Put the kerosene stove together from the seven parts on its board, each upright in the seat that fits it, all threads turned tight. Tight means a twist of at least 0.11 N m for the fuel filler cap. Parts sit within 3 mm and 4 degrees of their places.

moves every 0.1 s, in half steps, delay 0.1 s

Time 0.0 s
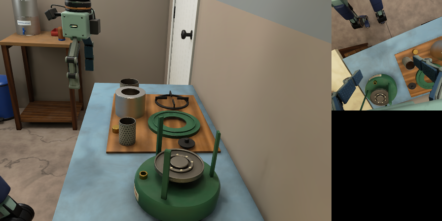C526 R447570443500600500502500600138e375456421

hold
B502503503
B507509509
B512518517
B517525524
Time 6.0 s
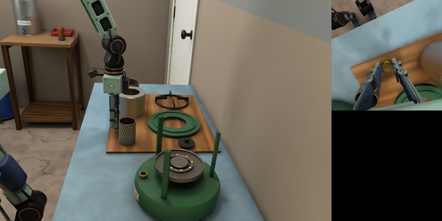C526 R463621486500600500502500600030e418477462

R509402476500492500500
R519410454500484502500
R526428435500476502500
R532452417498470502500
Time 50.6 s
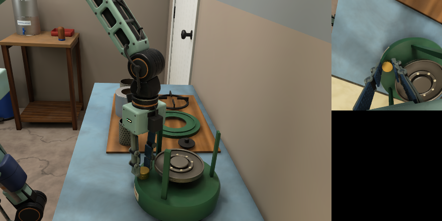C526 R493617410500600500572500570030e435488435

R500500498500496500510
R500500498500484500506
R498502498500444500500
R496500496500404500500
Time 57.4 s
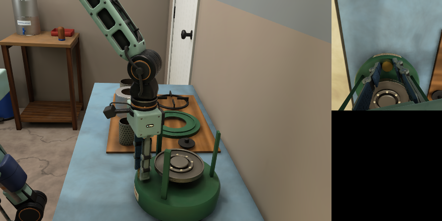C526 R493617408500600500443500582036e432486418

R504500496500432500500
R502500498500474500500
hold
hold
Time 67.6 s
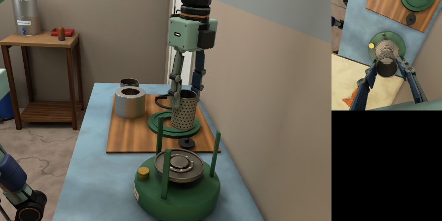C526 R518568413499600500574500567056e435487435

R500576500
R500572502
R500556500e512518510
R498534500e508512508
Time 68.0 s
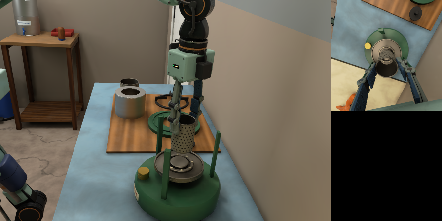C526 R519584412500600500574500567056e438491435

R498514500
hold
R500500500
hold
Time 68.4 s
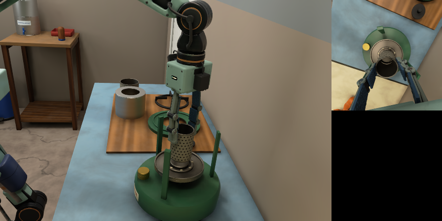C526 R518589412500600500574500567056e439493436

R500502502
R500512500
R500522500
R500526500
R500522500
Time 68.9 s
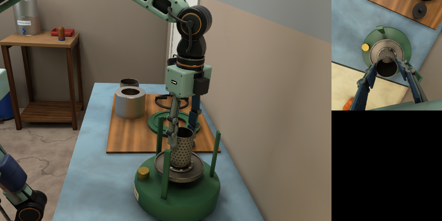C526 R518593412500600500574500567056e440495436

R500520500
R500516500
R500510500
hold
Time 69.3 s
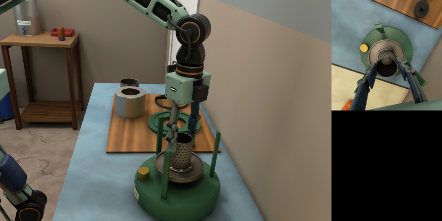C526 R518596412500600500574500567056e440496436

hold
R500504500500500500515
hold
hold
hold
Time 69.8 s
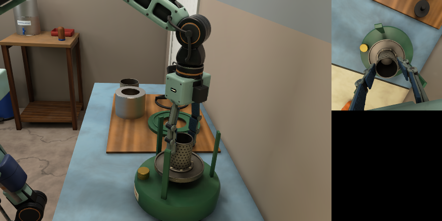C526 R519597412500600500574500567072e441496436

hold
hold
R500488500500500500537
R500470502
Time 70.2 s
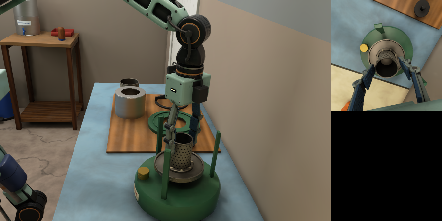C526 R518596412500600500574500567073e440495436

R500444504
R496426512
R487428542
R476446571
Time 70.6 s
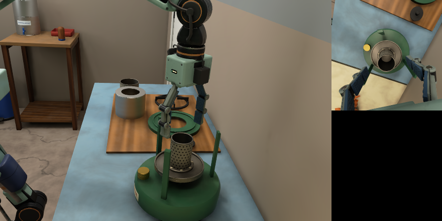C526 R517582416501600500574499567109e436489438

R470476593
R465500599
R465510603
R465510603
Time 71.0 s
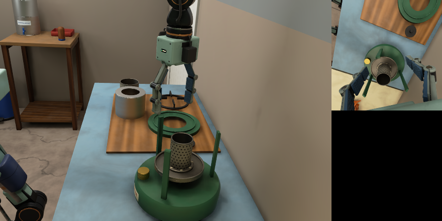C526 R510580437500600500574500567109e428481449

R465510603
R465510603
R465510603
R465510605
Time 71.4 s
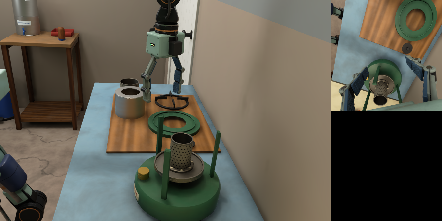C526 R502582460500600500574500567109e422478458

R465510605
R465510605
R465510603
R463512603
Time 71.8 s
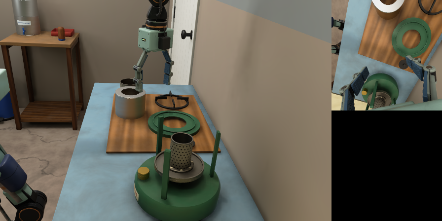C526 R494584482500600500574500567109e417478467

R465512601
R465512605e481512550
R465510603
R465510603
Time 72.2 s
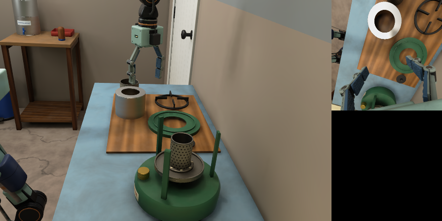C526 R487587505500600499574500567109e413480477

R465510603
R465510605
R465512603
R465512603
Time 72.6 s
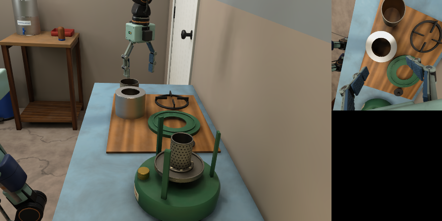C526 R479589527500600499574501567109e410486487

R465510603
R463512603502502500500
R465514601
R470520595
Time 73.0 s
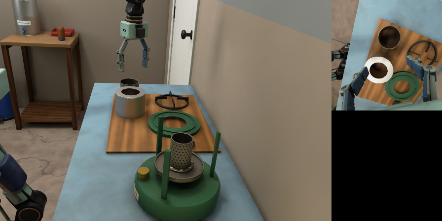C526 R471592550500600499575501566109e408495497

R476540575
R483558548
R491554524
R498536508
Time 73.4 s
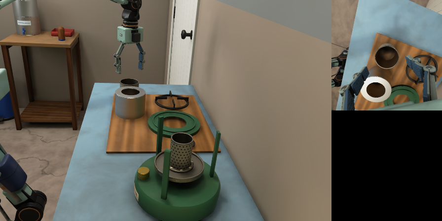C526 R467602561500600499575501566109e408505503

R502516500
hold
R500500500
hold
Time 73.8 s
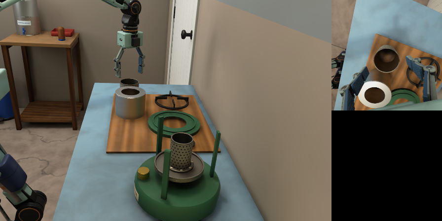C526 R467604562500600500575500566109e409506504

hold
R500508500
R500518500
R500532498
R500540498
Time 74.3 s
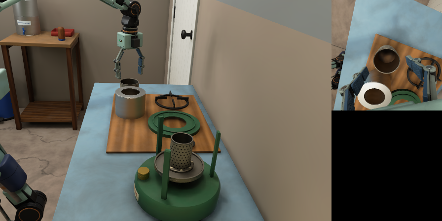C526 R467606562500600500575500566109e409508504

R498544500
R498540500
R500530500
R500522500
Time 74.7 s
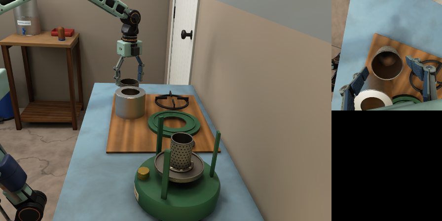C526 R467615561500600500575500566109e410512505

hold
R500502500
hold
hold
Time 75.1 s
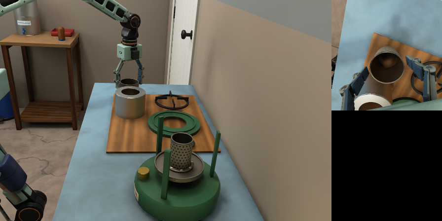C526 R467617561500600500575500566109e410512506

R500500500500500500467
hold
hold
hold
hold
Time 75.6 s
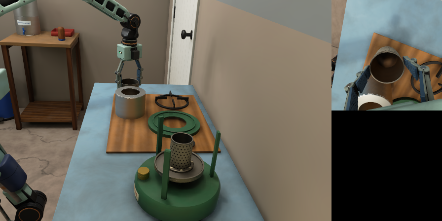C526 R467617561500600500575500566085e410512506

hold
hold
hold
hold
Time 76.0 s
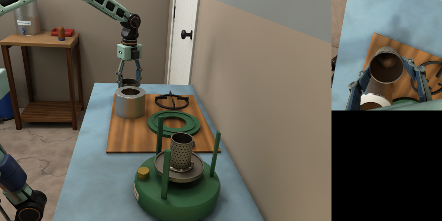C526 R467617561500600500575500566085e410512506

hold
R500488500
R500470500
R500440502
R500416500
R502400494
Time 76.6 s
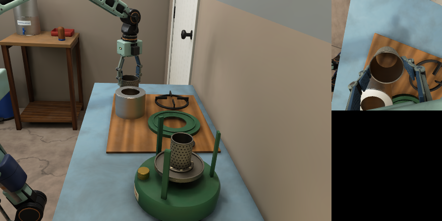C526 R467608562500600500575500566085e409506504

R506396484
R513398466
R519408448
R526428429
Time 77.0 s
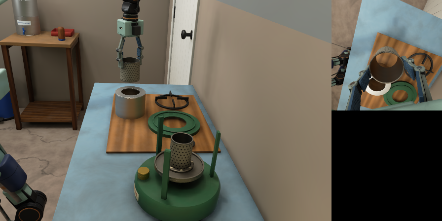C526 R468589558500600500575500566085e407497499

R530446413
R533464403e497454458
R535476397
R535486397
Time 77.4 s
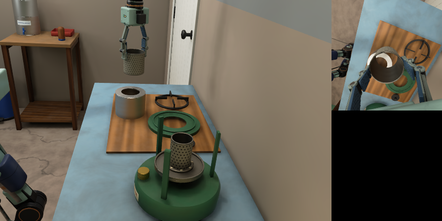C526 R475576540500600501575500566085e406485489

R537488395
R535486395
R535486395
R537488395
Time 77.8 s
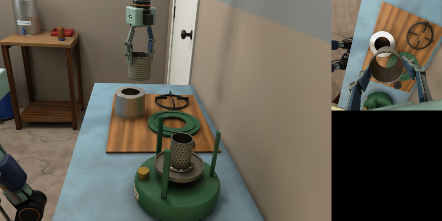C526 R483573514500600501575500566085e408477477

R537488395
R535486395498498500500
R535486395
R537486395
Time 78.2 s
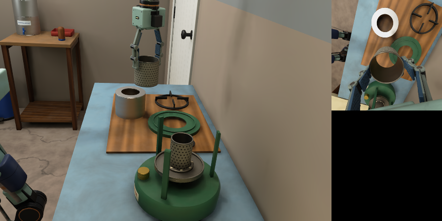C526 R491570491500600500574500567085e412474468

R535488397
R535488395
R535488397
R537488395
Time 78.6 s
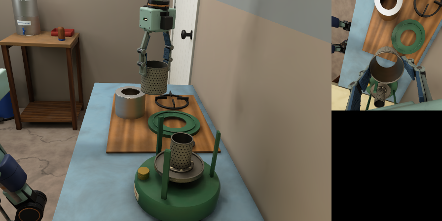C526 R499568469500600500574500567085e416474459

R535488397
R535488397
R535488395
R535488395
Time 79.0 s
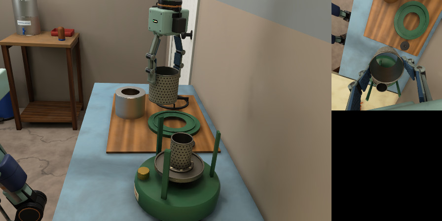C526 R507565446500600500574500567085e423477450

R535488395e537526461
R535488397
R535494399
R528518415
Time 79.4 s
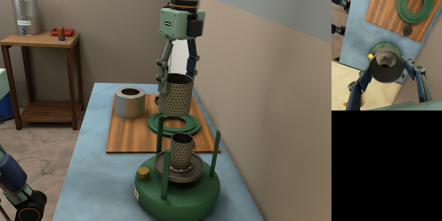C526 R513563426499600500574500567085e429481443

R522540437
R513542468
R504532490
R498516500
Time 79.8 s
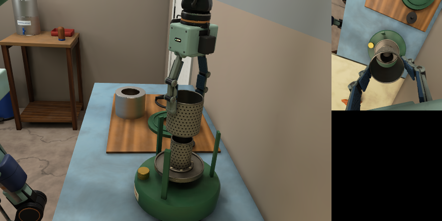C526 R519570412500600500574500567085e436488436

hold
R500498500
hold
R500502500
R500510498
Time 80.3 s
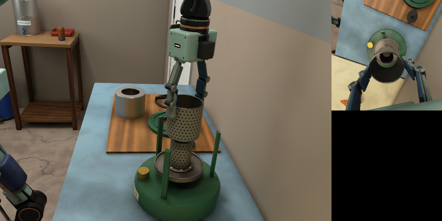C526 R518571412500600500574500567085e435488436

R500522498
R500542500
R500558500
R500566500
